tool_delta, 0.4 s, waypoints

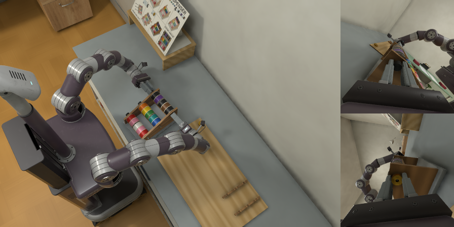R 58 1431 673, -65 -1 76, 23 95 20, 28. L -69 1430 825, 64 1 -77, -66 -49 -56, 23. Base. Camera 1548, 2 90 43, 100 -2 0

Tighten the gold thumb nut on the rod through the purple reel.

R500500500499501538515 L500500500500500537515 B500500500
